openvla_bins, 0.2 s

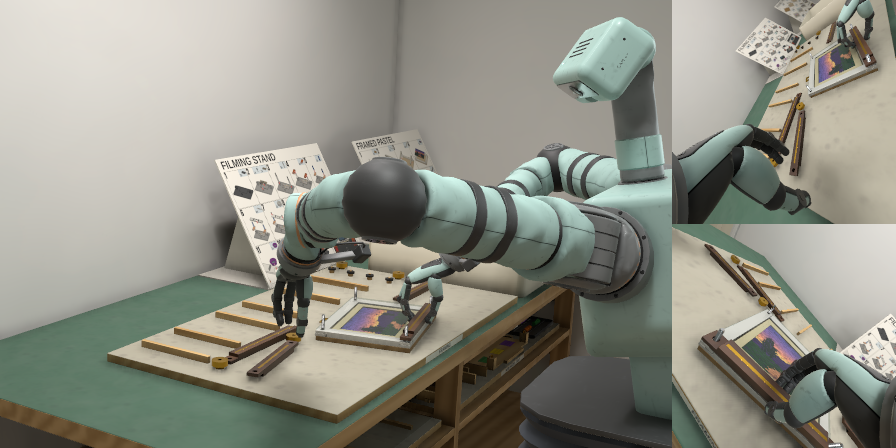R 152 167 1729, -6 98 18, -94 -12 32, 19, tips 13 24 104, 17 55 105, 3 56 105. L -64 148 1429, -3 98 20, 40 19 -90, 48, tips 13 -9 105, 18 -71 106, 3 -68 105. Base. Camera 560, 4 -98 -20

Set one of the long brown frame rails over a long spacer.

128 123 127 128 128 128 85 128 124 128 128 132 128 128 132 128 118 125 163 129 101 122 107 128 125 128 128 131 128 128 128 128 128 128 128
